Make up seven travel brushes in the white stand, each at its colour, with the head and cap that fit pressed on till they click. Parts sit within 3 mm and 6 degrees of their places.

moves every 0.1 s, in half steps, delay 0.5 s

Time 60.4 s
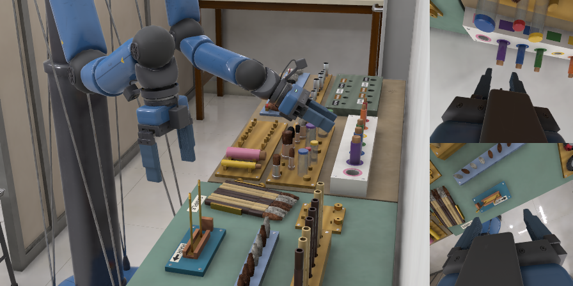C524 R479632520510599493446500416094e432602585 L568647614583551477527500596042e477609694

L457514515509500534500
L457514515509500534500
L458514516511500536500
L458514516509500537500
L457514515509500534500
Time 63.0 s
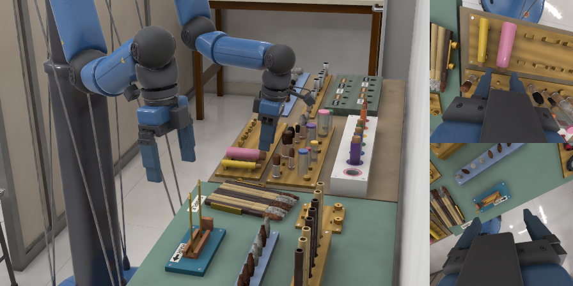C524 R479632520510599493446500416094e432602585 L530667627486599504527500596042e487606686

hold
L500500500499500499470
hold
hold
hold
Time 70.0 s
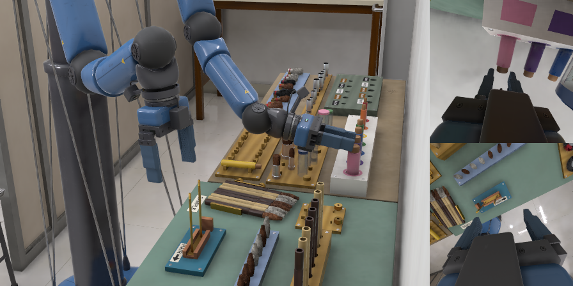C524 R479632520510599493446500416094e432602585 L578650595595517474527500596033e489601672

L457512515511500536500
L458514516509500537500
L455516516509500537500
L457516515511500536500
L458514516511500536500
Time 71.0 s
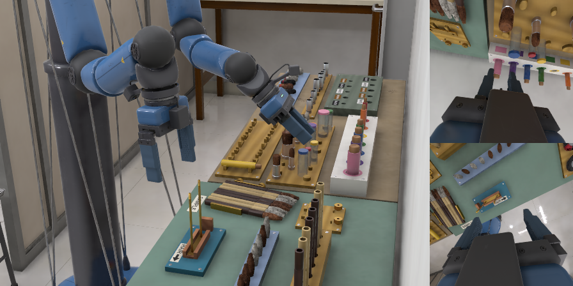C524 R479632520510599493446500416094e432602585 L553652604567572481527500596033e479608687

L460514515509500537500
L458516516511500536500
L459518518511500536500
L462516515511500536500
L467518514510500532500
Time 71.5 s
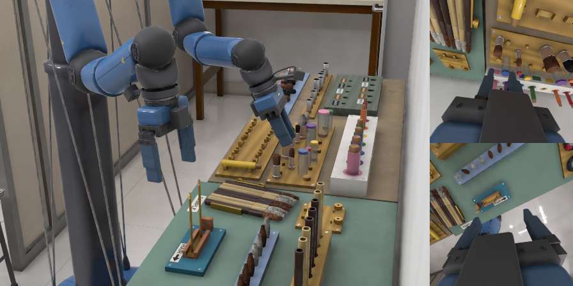C524 R479632520510599493446500416094e432602585 L542656608538592489527500596033e481607685

L474518510507500526500
L484518506506500519500
L493518504504500513500
L497516500
L500512500
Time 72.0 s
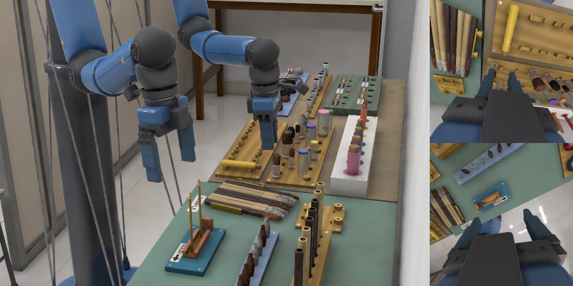C524 R479632520510599493446500416094e432602585 L530660612504600499527500596033e486605681

L500506500
hold
hold
L499512501501500504500
L499526501503500506500
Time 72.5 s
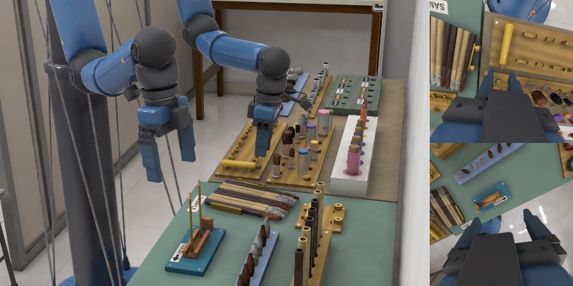C524 R479632520510599493446500416094e432602585 L526665614488599503527500596033e489604678

L501532501503500506500
L500532500501500507500
L500526500
L500520500500500500467
L500512500
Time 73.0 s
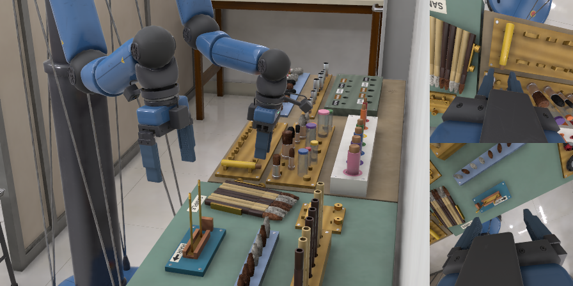C524 R479632520510599493446500416094e432602585 L526667614487599503527500596033e489604678

L500506500
hold
hold
hold
hold
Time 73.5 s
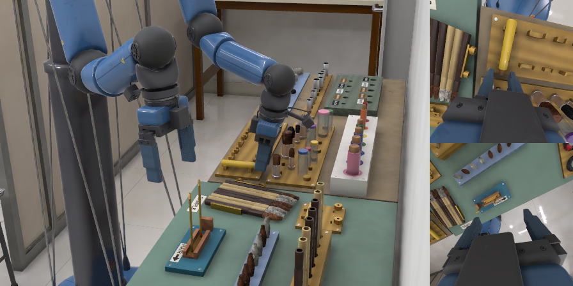C524 R479632520510599493446500416094e432602585 L526675614483598505527500596033e491602675

hold
L503484503500498500500
L508464506499496499500
L525440513499492493500
L541422522498488486500
L551412527495484480500
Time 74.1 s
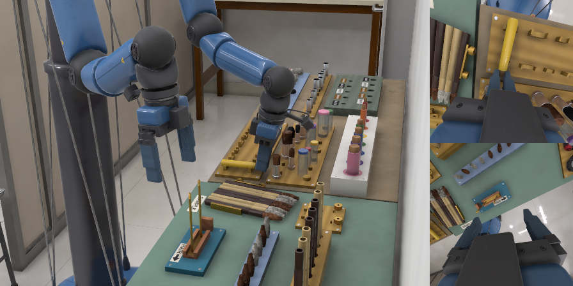C524 R479632520510599493445500416094e432602585 L526676614483598505527500596012e491602675

L555412531496482474500
L559420533497482470500
L565432533498484467500
L568448533498486464500
L566462535499486463500
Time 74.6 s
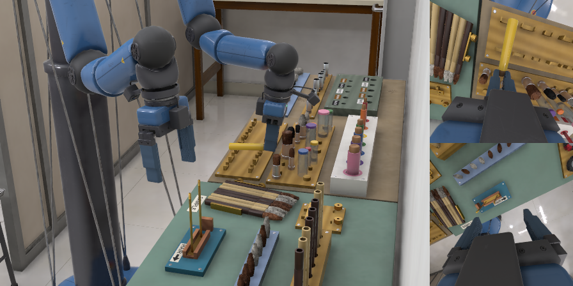C524 R479632520510599493446500416094e432602585 L533661617491600502520500598012e490604679

L565474536500486465500
L563482535500488465500
L561490532501490462500
L558494531502490460500
L554498530503490462500
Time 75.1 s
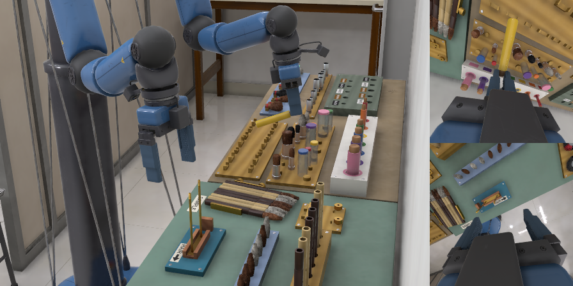C524 R479632520510599493446500416094e432602585 L550643626521598499504500600012e488606685

L552500528502490463500
L551500527503490462500
L548498527503490462500
L545498524505492463500
L544500525506492462500
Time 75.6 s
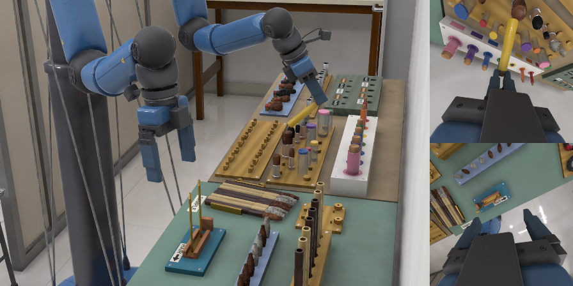C524 R479632520510599493446500416094e432602585 L567639636553585504493500600012e484608690

L543500524506492462500
L543500524506492462500
L541500522508492464500
L538500522509492465500
L533502519507494469500
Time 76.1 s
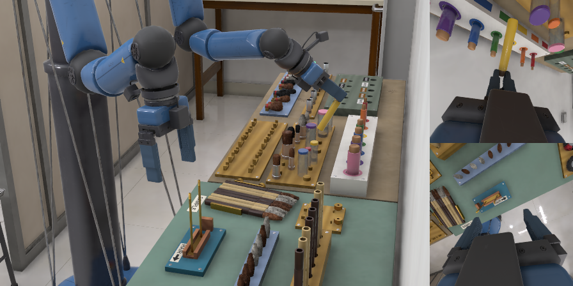C524 R479632520510599493446500416094e432602585 L581639643578561512484500599012e481609694

L526504514506496473500
L519506510504498480500
L512510508503498489500
L507512505
L501510501
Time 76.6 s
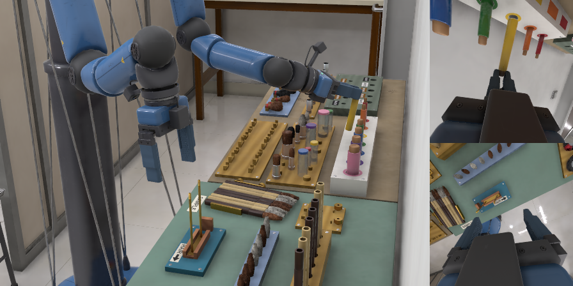C524 R479632520510599493446500416094e432602585 L592639649593530522477499597012e483608693

L499506501
hold
hold
hold
L500504500499500499500
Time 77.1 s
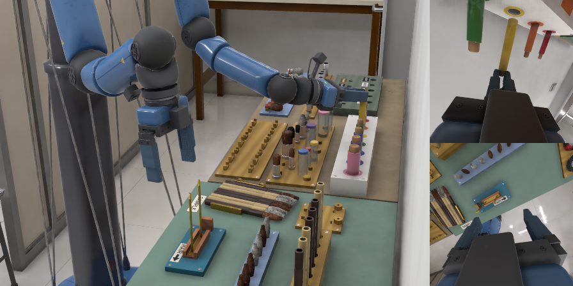C524 R479632520510599493445500416094e432602585 L596642651595517525475500597012e486607690

L500508500
L500516500
L500522500
L500514500
hold
hold
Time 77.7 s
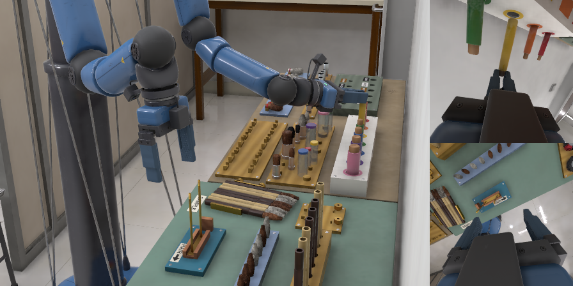C524 R479632520510599493446500416094e432602585 L596643651595517525475500597012e486607690

L500516500
L500530500
L500528500
L500520500500500500510
L500510500
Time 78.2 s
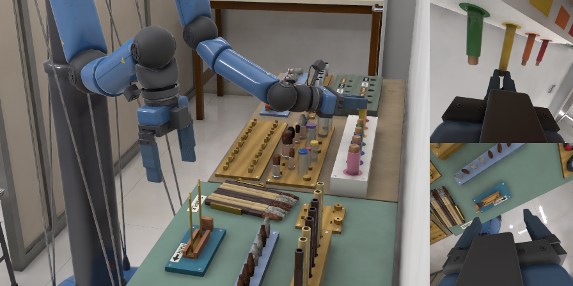C524 R479632520510599493446500416094e432602585 L596647651595517525475500597012e487607689

hold
L499500501
hold
hold
hold
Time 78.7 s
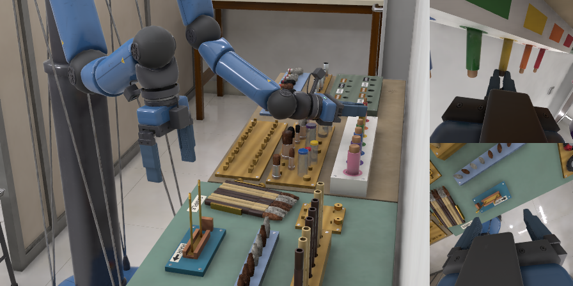C524 R479632520510599493446500416094e432602585 L596652651595517525475500597012e490606687

hold
L500500500
hold
hold
hold
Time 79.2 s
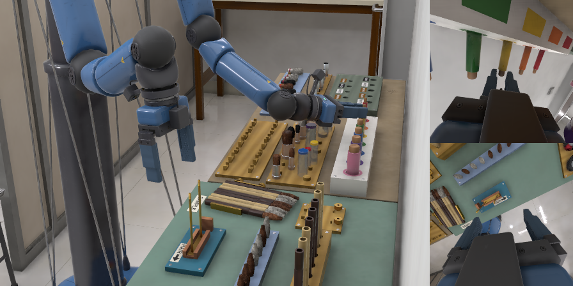C524 R479632520510599493446500416094e432602585 L596653651595517525475500597022e490606687

hold
hold
hold
hold
L490486498
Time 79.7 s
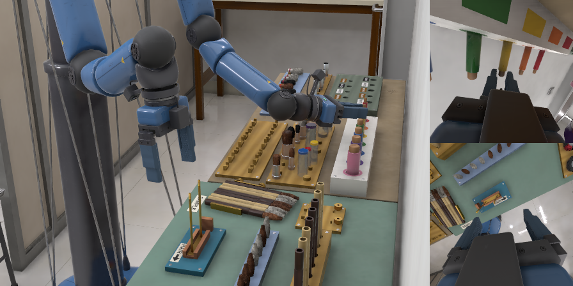C524 R479632520510599493446500416094e432602585 L596653651595517525475500597022e490606687

L478474496501500501504
L462472497498498507500
L452478500495494515500
L456488505492490524500
L466500507491488529500
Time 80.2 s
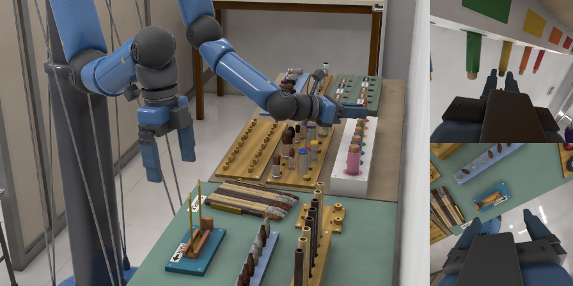C524 R479632520510599493445500416094e432602585 L596652651595517525475500597022e490606687

L468506507490488533500
L468510507488486535500
L468510507487486533500
L470510508487486530500
L468512510487486530500
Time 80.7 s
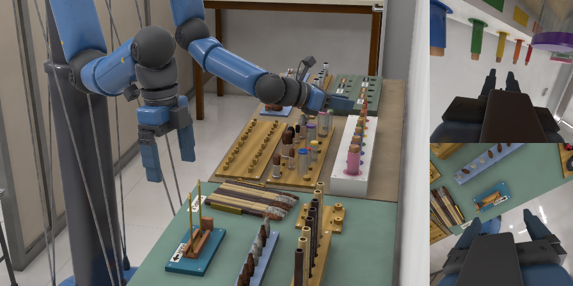C524 R479632520510599493446500416094e432602585 L586647651591531528470501595026e482608692

L468512510486486532500
L468512510483488532500
L471512510483488532500
L471512510484486530500
L470512508483486529500
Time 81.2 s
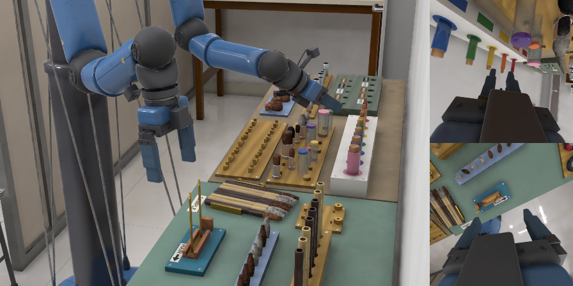C524 R479632520510599493446500416094e432602585 L577650653572561533458500591026e481609693

L470512508480486529500
L468512510480486529500
L468514510480488529500
L470514508480488529500
L470514508479488527500
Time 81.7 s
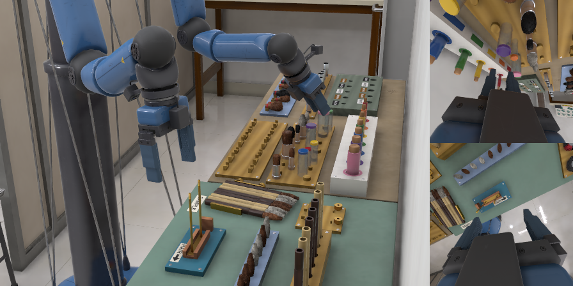C524 R479632520510599493446500416094e432602585 L568654655547583529447500585026e483609694

L473514508477488526500
L474512507480488523500
L478510506485490519500
L484512503489494512500
L489512502493496507500
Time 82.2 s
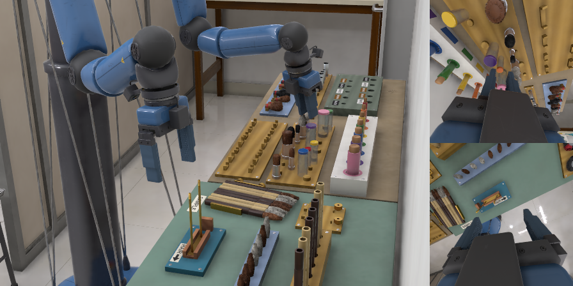C524 R479632520510599493446500416094e432602585 L560657658519597515437500578026e484609696

L494512503496498504500
L499510501
hold
hold
L500500500
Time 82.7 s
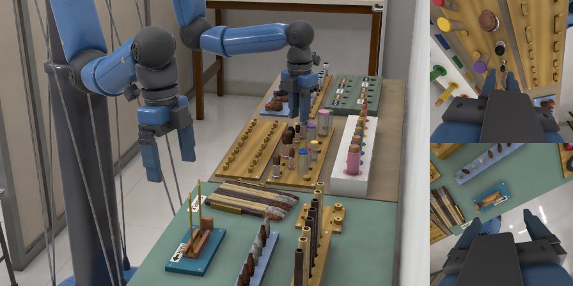C524 R479632520510599493446500416094e432602585 L554661659502600501431500572026e484609698

hold
L500502500
L500516500
L500532500
L500542500
L500546500
L500538500
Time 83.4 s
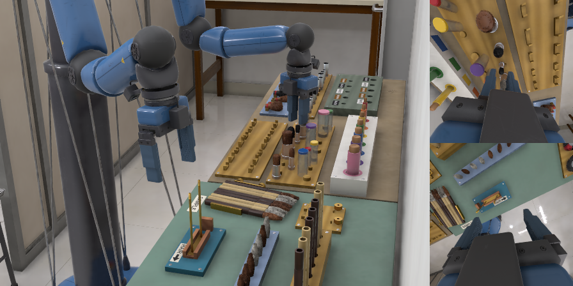C524 R479632520510599493446500416094e432602585 L554663659500600500430500572026e484609699

L499528501500500500474
L499518501
L500510500
hold
hold
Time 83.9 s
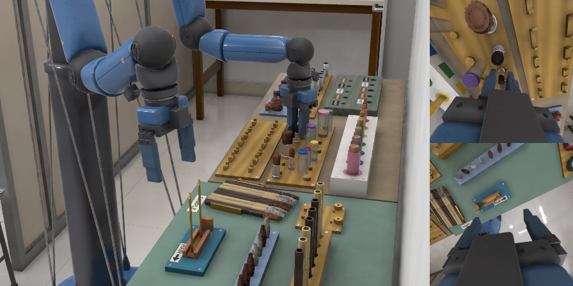C524 R479632520510599493446500416094e432602585 L554673659500600500430500572026e484609699

hold
hold
hold
L501484501500498500500
L501466501500496500500
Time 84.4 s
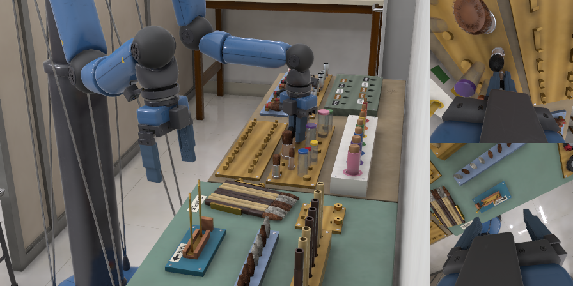C524 R479632520510599493446500416094e432602585 L554676659500600500430500572012e484609698

L503454503500484500500
L505446503501472501500
L507440502501466501500
L511438503500464500500
L518440508500462500500
L526444511500462500500
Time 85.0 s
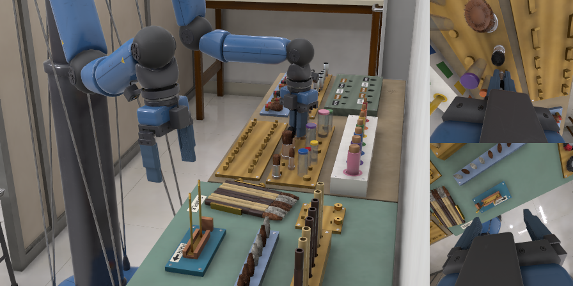C524 R479632520510599493446500416094e432602585 L554671659500600500428500569011e484609699

L537452515500464500500
L546464518501464501500
L554474521501464501500
L558482523500464500500
L558488523500464500500
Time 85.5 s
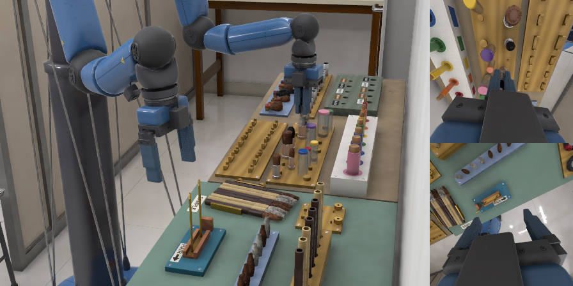C524 R479632520510599493446500416094e432602585 L557655661500600500409500541011e486608698

L558492523500462500500
L558494523499462499500
L560496524500464497500
L560496524501464499500
L558496523500464500500
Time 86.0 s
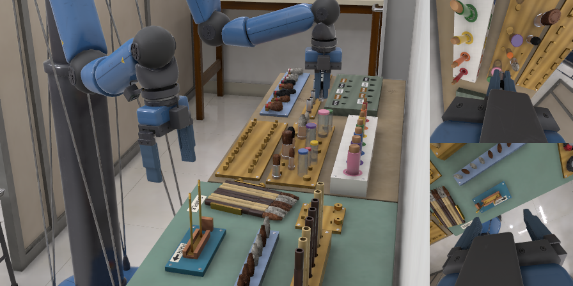C524 R479632520510599493446500416094e432602585 L571647666500600500400500508011e498605695

L558496523500464500500
L557498524500464500500
L550498520500470500500
L539500516501476499500
L529506511501482499500
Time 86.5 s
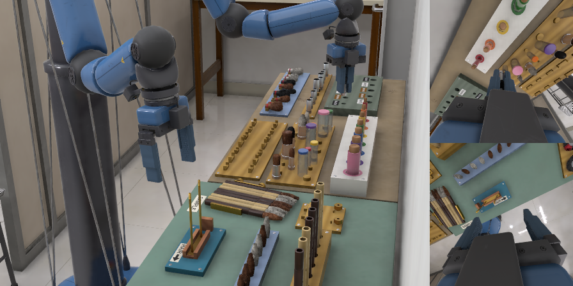C524 R479632520510599493446500416094e432602585 L588646673500600500404500472011e511600695

L518512508499490499500
L508512503499496499500
L501512501
hold
hold
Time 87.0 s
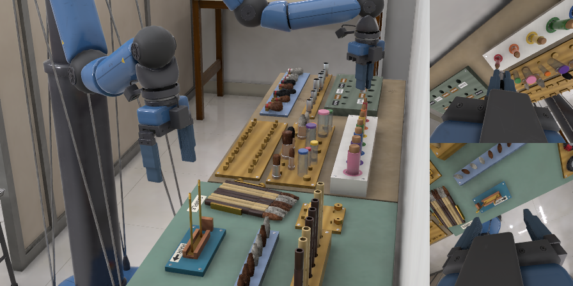C524 R479632520510599493446500416094e432602585 L601646678499600500416500446011e523592695

L500500500
hold
hold
L500502500
L500506500
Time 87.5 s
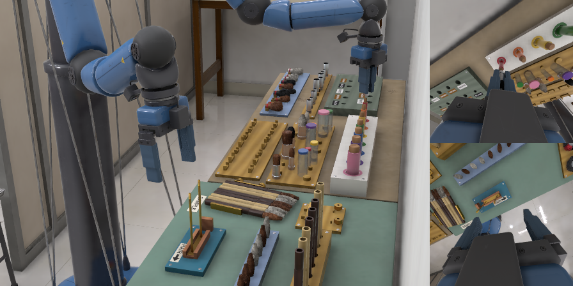C524 R479632520510599493446500416094e432602585 L603649679500600500417500444011e525591695

L500514500
L497520500
L497526500
L497530500
L494534503
L491542502
L493544504
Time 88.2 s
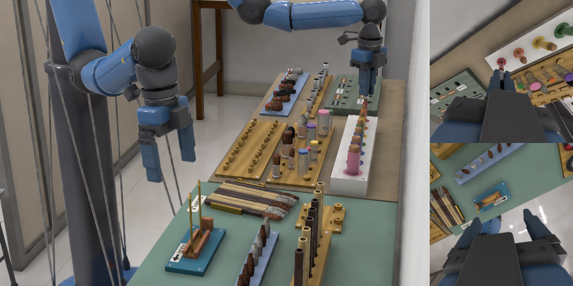C524 R479632520510599493446500416094e432602585 L603651679500600500417500444011e525591695

L494542503
hold
L493542501
hold
hold
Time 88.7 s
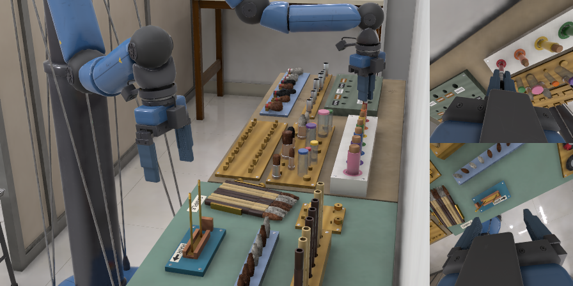C524 R478632520510599493446500416094e432602585 L603654679502600500417501444011e525591695

L496530501
L499516501
L500502500
L501490499
L500484500
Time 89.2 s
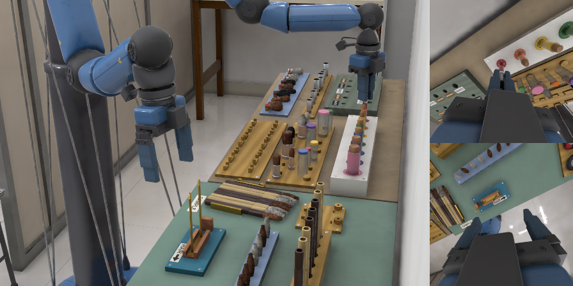C524 R478632520510599493446500416094e432602585 L603654679502600500417502444011e525591695

L500484500500500500500
hold
hold
L500500500
hold
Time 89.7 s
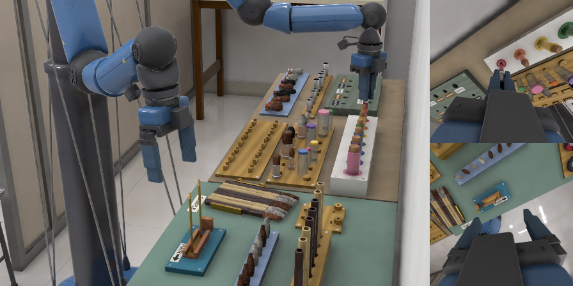C524 R480632520509599493446500416094e432603585 L603654679499600500417500444011e525591695

L500502500
L499508501
L497512500500500500511
L497510500
L500506500
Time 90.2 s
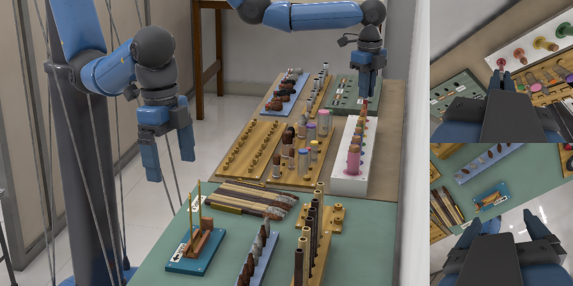C524 R479632520510599493445500416094e432602585 L603652679500600500417500444011e525591695

hold
hold
hold
hold
L491494514
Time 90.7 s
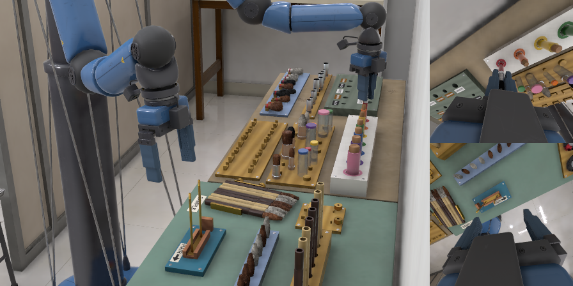C524 R479632520510599493446500416094e432602585 L603654679500600500417500444022e525591695

L480490526500500500504
L465484539500498500500
L451478538500496500500
L444484494500494500500
L439492442500490500500
L438496416501488501500
